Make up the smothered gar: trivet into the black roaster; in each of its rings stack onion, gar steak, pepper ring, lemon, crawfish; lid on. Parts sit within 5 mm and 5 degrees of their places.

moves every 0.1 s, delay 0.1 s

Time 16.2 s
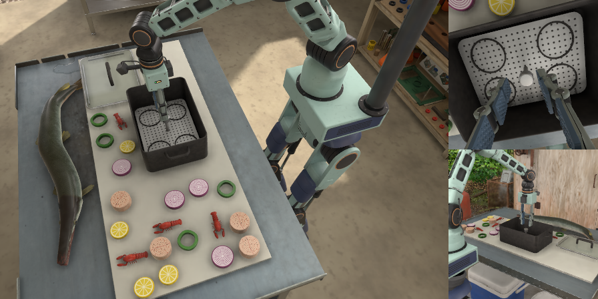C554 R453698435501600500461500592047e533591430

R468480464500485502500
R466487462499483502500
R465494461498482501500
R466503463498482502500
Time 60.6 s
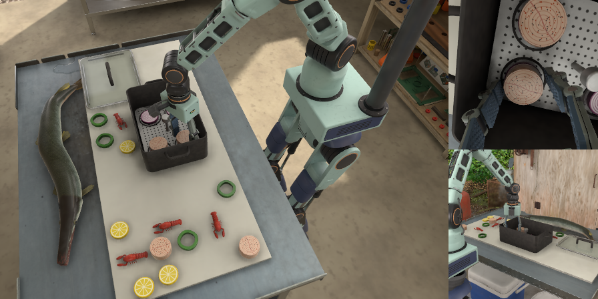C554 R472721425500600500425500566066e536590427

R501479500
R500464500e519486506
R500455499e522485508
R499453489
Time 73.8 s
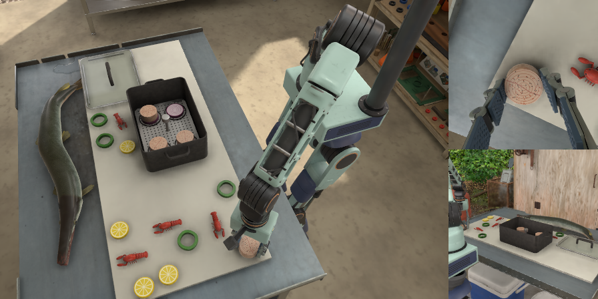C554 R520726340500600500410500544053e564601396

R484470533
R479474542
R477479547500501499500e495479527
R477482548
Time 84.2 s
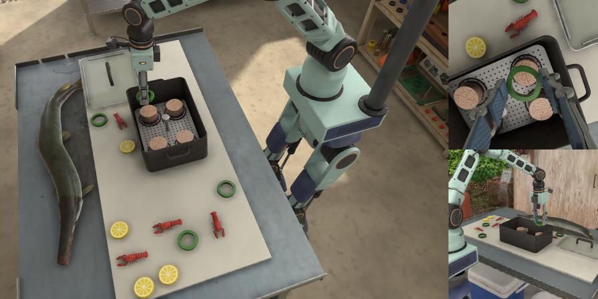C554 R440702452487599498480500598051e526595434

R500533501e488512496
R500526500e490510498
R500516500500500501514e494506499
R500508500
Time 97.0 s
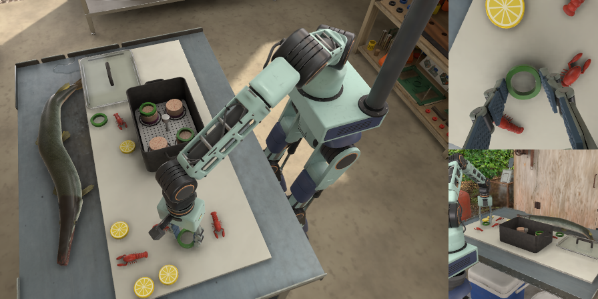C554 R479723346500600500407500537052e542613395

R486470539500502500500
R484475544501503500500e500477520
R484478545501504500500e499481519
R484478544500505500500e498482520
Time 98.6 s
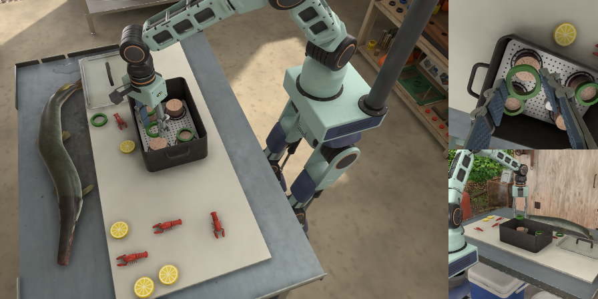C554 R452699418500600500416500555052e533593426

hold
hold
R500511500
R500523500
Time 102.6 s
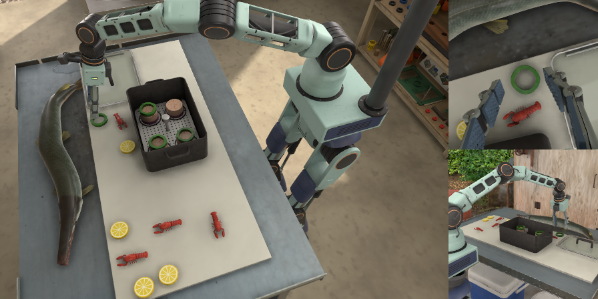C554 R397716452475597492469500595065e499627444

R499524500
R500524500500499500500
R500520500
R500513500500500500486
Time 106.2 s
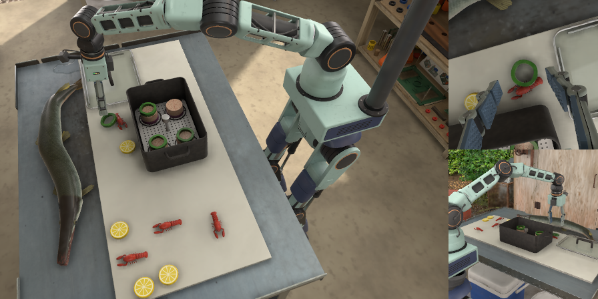C554 R405709451488599496467500595071e500624442

hold
hold
hold
R500505499502506500500
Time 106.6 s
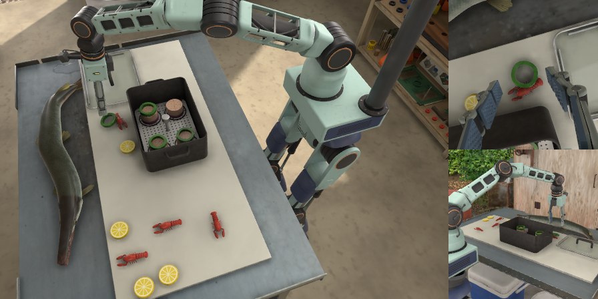C554 R405709451487599495467500595071e500624442

R500511499504511500500
R500517499504510500500
R500521501503506500500
R500527501
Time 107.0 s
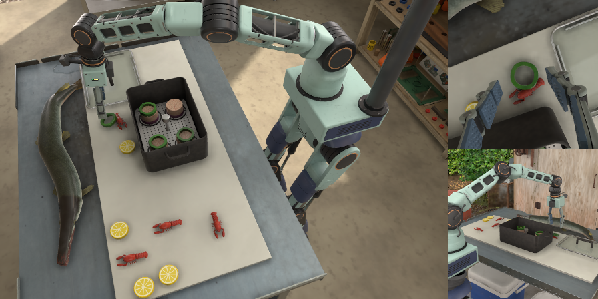C554 R405714450487599501479496598071e500627438

R500528500
R500523500
R500514500500500500479
R500507500
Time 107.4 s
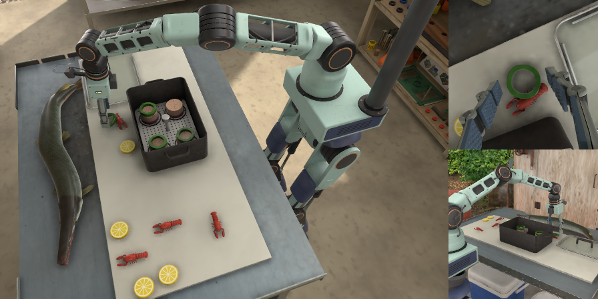C554 R405725450487599502480495598071e498631438

Re500504496
hold
hold
R500500500
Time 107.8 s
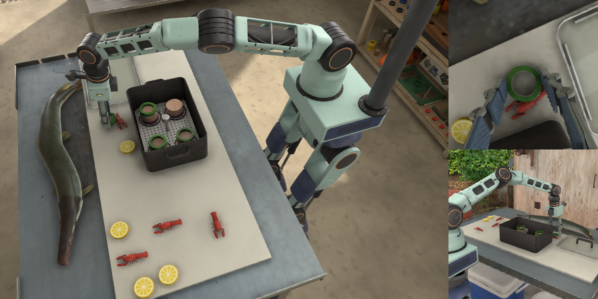C554 R405726450487599502480495598052e498632437

hold
hold
hold
R501490500
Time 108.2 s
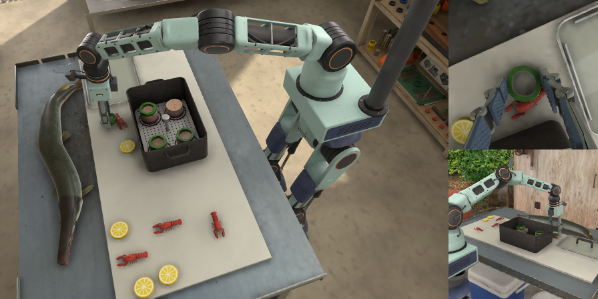C554 R405726450487599502480495598051e498632437

R503479500
R507464501
R513456503
R519451503500500501500
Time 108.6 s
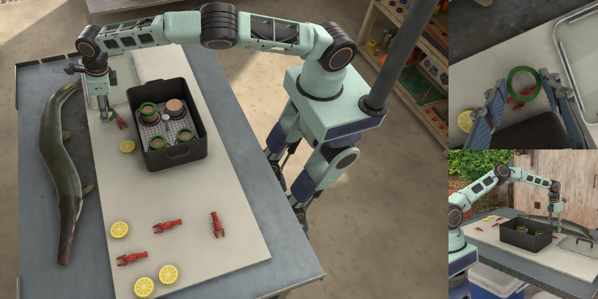C554 R407715451487599502480495598051e502623436

R524454504499500502500
R532463506498500504500
R540475508498500505500
R548486508497500506500e546453498
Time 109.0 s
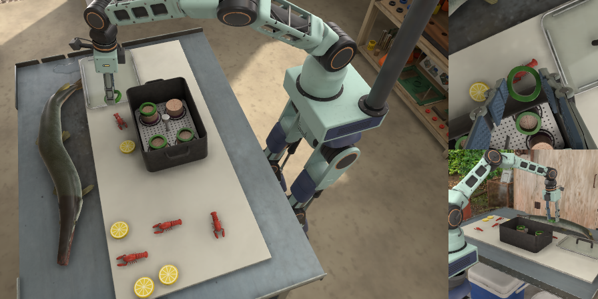C554 R419697453482598500480496598051e518602435

R551495508497500507500
R552503509497500507500
R552507510497500507500
R553508509497500506500
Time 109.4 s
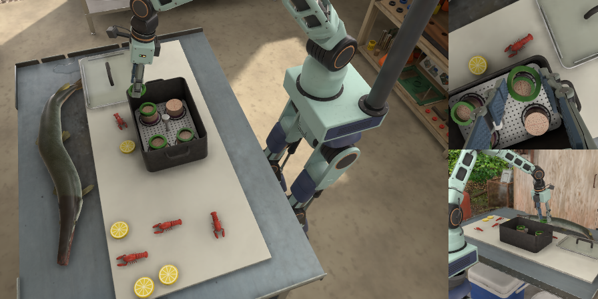C554 R440695456470595496480498598051e538584440

R551507508497499505500
R542506507498499503500
R530505506499500501500
R515504503
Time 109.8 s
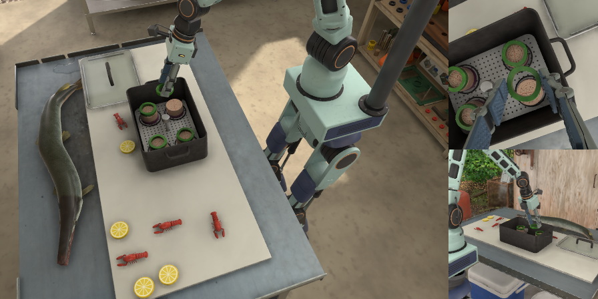C554 R460698460462592492480500598051e553576450

hold
R500501500
hold
R500502500
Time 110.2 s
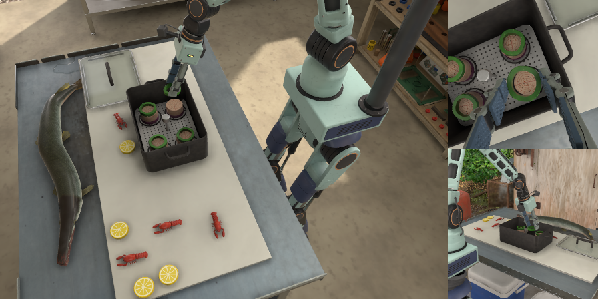C554 R462698460463592492480500598051e554576450

R500511501
R499522501
R500530501
R500532501
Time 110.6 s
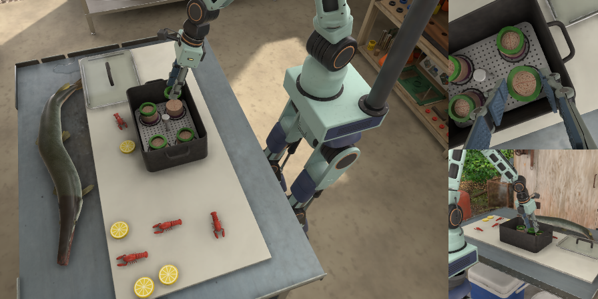C554 R462705461463592492480500598051e547578450

R500525501
R500517500500500501514
R500508500
R501503500500500500500
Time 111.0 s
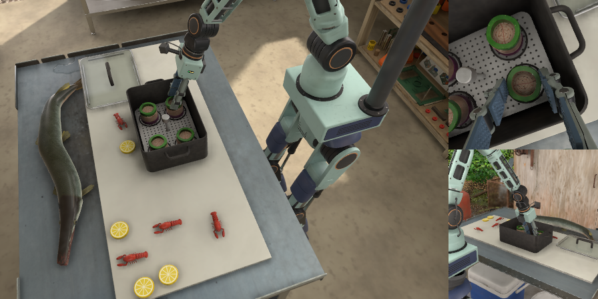C554 R462715461462592492480500598058e541580452

hold
hold
hold
R500490500
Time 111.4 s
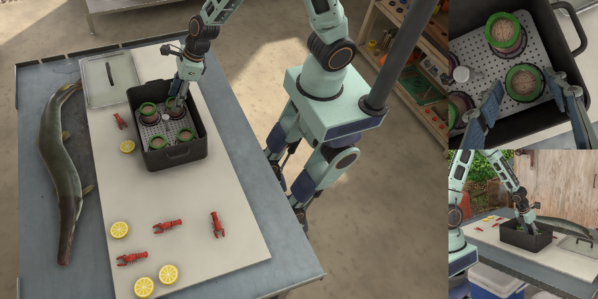C554 R463715461463592492480500598065e541580452

R499478500
R498465498e526491490
R495457495500500499500
R487459485501499497500
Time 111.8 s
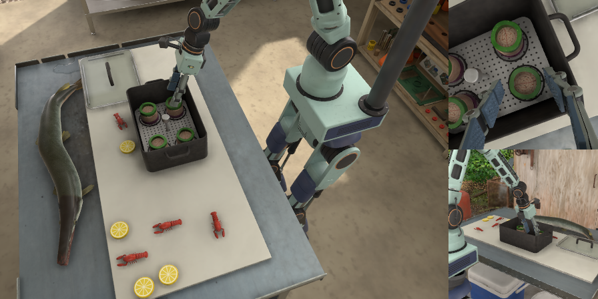C554 R462704460462592492480500598065e551577449

R476467477502499495500
R467478468502497491500
R464486464503496488500
R463490464504495486500
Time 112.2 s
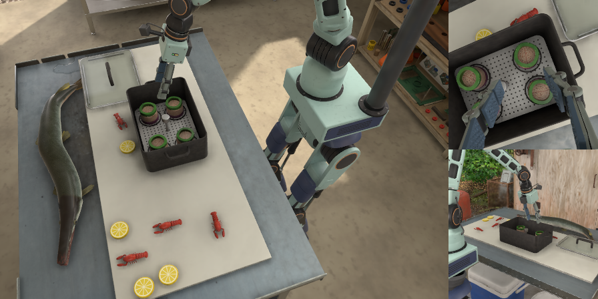C554 R451691449472596493477500597065e544582438

R464491464504495487500
R464497464503496488500
R467506466503496489500e453545481
R474524474502497492500e460543485
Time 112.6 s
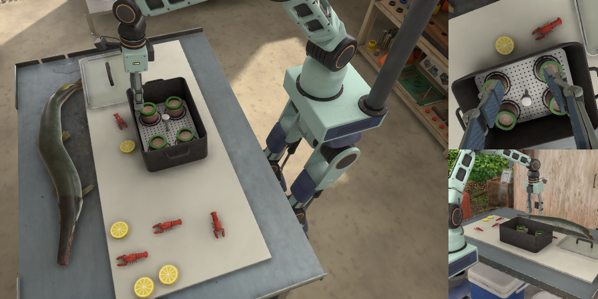C554 R436688434492600498471499596065e524599428

R482541481501498495500
R487549487
R487549489499499500500
R490539491
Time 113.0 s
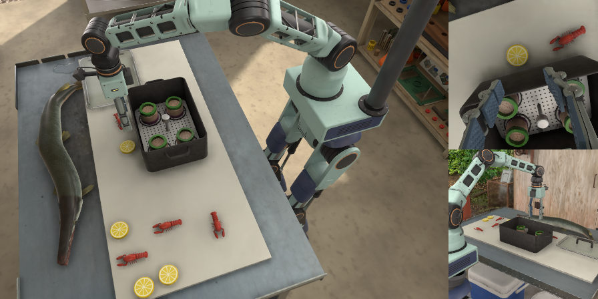C554 R428706426500600500468500595065e513614424

R493529494
R497515496
R499505499500500500500
hold
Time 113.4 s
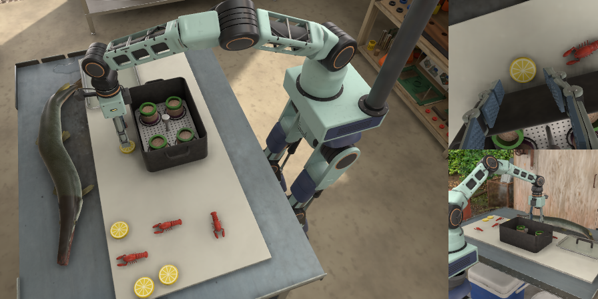C554 R426716424500600500467500595065e510619424

hold
R500509500
R500518500
R500525500
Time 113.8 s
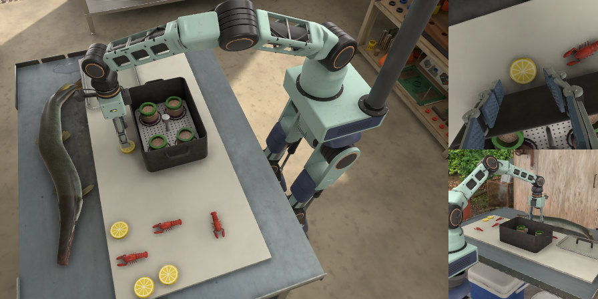C554 R426719424500600500467500595065e509620423

R500525500
R500519500
R500513500500500500480
R500507500
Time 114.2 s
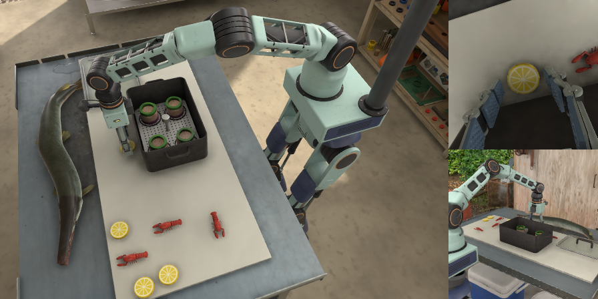C554 R426728424500600500467500595065e507624423

R500503500e501503496
hold
hold
hold
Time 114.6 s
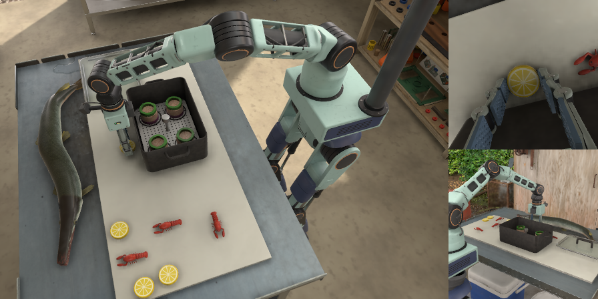C554 R426729424500600500468500595047e507625422

hold
hold
R500491500
R500481500
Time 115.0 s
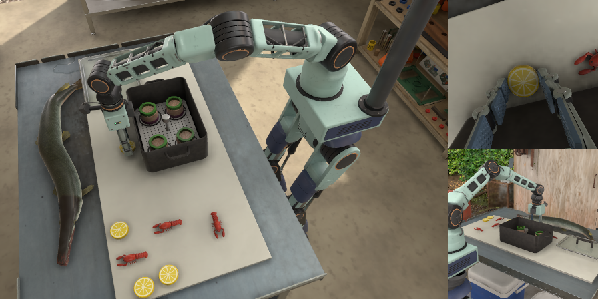C554 R426729424500600500467500595047e508624422

R500467500
R500458500
R500451500
R501451500
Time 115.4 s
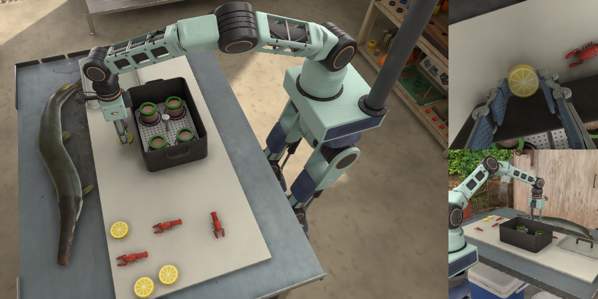C554 R426714424500600500467500595047e511617424

R504452499
R511458499
R526474495e526474493
R541493492
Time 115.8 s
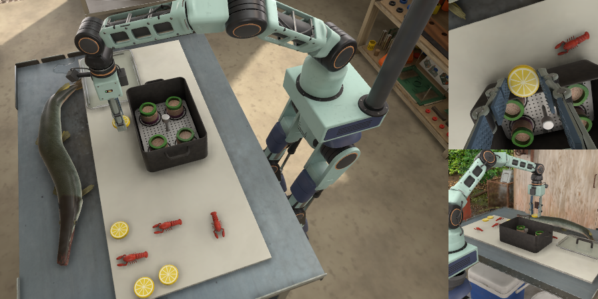C554 R429694423500600500467500595047e518607424

R548504490
R545508492
R534512494
R523513495
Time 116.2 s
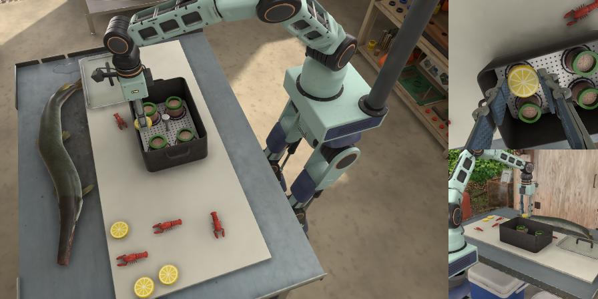C554 R448696419499600500467500595047e533596421

R511508498
R504503499
R500500500
hold
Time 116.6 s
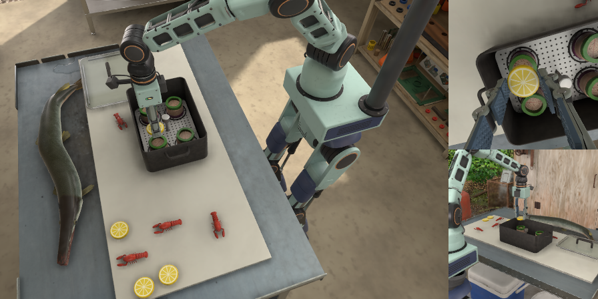C554 R453699419500600500467500595047e534595421

hold
hold
R500510500
R500520500
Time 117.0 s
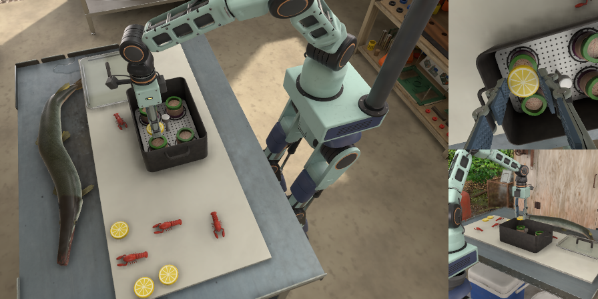C554 R453699418500600500467500595047e534595421

R499527500
R499527500e492510493
R500521500e495508494
R500514500500500501514e497505497
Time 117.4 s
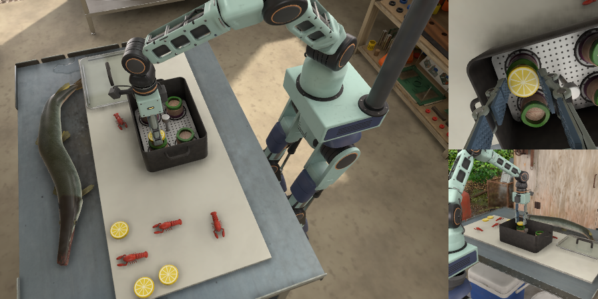C554 R453710419501600500468500595047e530599418

R500507500e499502499
R500503500e499501499
hold
hold
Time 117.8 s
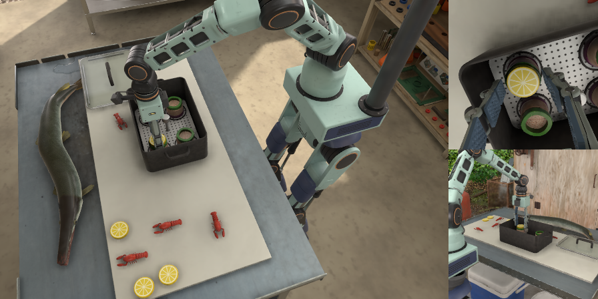C554 R452713419500600500468500595061e530600418

hold
R500490500
R500479499500500500505
R499465496
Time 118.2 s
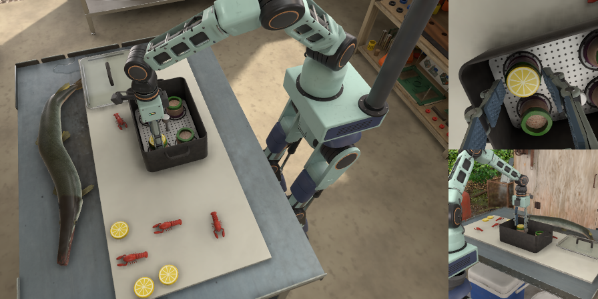C554 R452710418500600500468500595061e531598419

R497459490
R493467474499500501500
R488481460499500503500
R485493451499500504500e500513482
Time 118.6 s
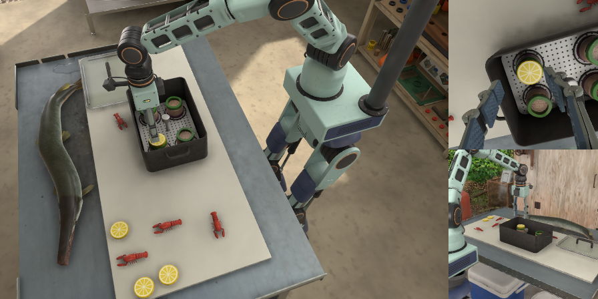C554 R450696411498600499468500595066e534597418

R485499449498500506500e500515480
R485505450497500507500
R485509452497500507500
R485515453497500506500
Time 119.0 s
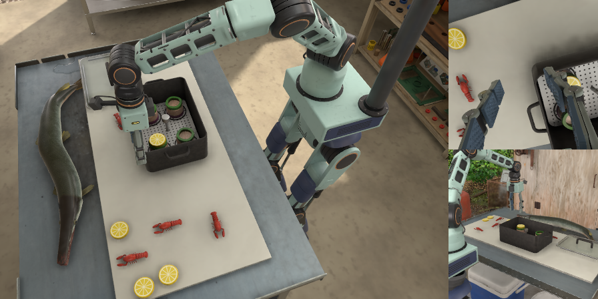C554 R444696389490599497468500595066e534604410

R486521454497500506500
R486524455498500507500
R487524456498500507500
R487524456498500506500
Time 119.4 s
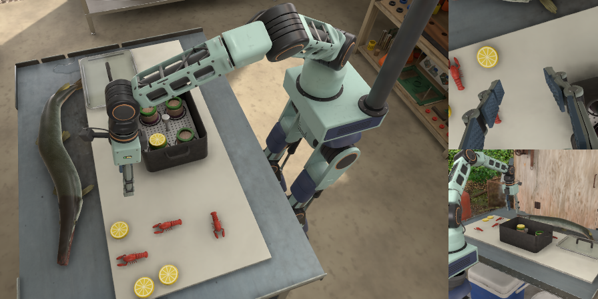C554 R438705369481598494468499595066e531615402

R487524459498500505500
R489520467
R492514475498500502500
R495507487
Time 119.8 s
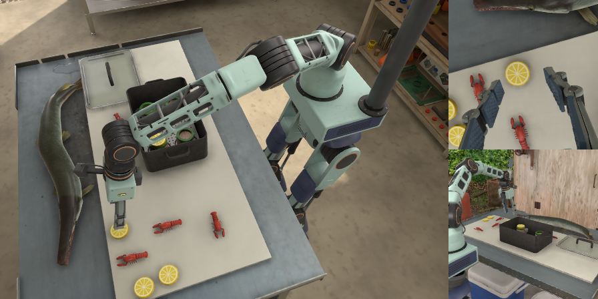C554 R433714353476597493468499595066e526628397

R498502496
hold
hold
R500509501500499500500
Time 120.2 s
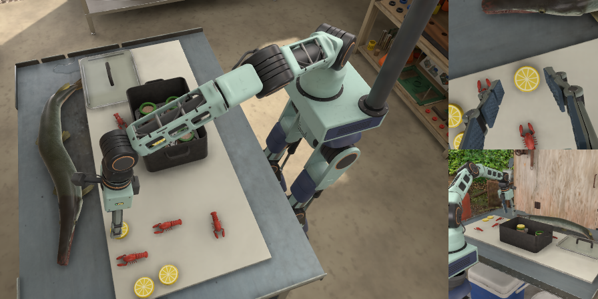C554 R432715351475597492468500595066e526628397

R499519502
R499525502
R499525501e499512495
R500520501
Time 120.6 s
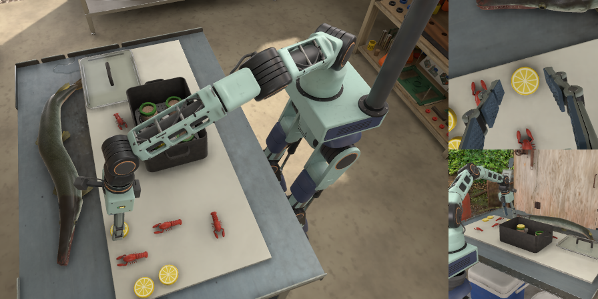C554 R432723352476597491467500594066e525632396

R500513500500500500480
R501507500
R500503500
hold
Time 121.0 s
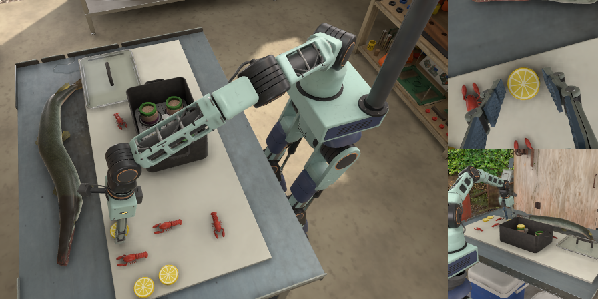C554 R432729352476597491467500594050e525634395

R500500500500500500496
hold
hold
hold
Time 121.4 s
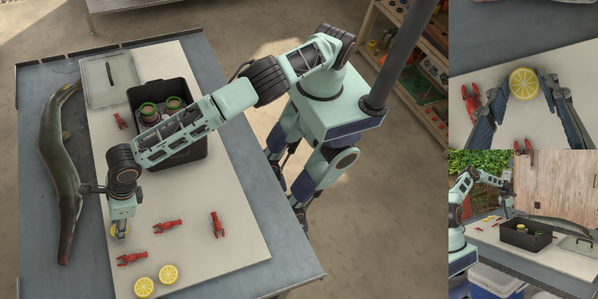C554 R432729352476597491467500594046e525634395

hold
R501491501
R502481504
R507470513
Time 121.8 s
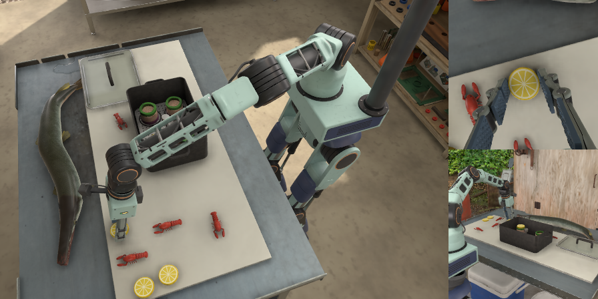C554 R432726352476597491467500594046e526631396

R513467523
R518468532
R521472537
R522475539
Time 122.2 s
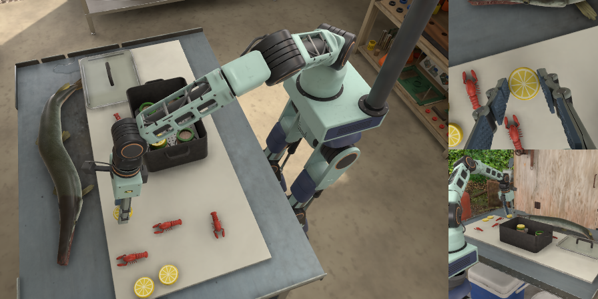C554 R438713363475596491467500594046e534613401

R523475539e523463517
R522476539e523467518
R522476540
R522479541
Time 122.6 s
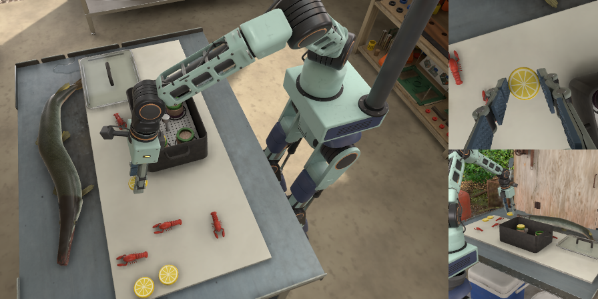C554 R448702380475596491467500594046e545597410

R523483541
R524490543
R524496544
R525500545
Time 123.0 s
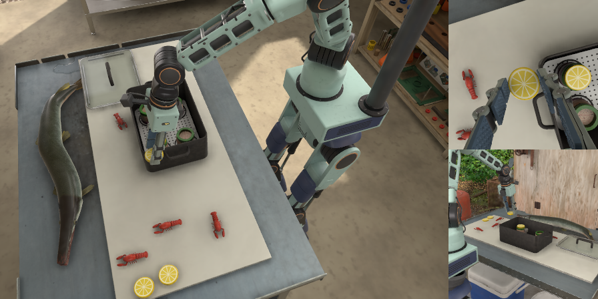C554 R458696398475596491467500594046e553585422

R525501544
R525503544
R523504542e512488524
R519506534
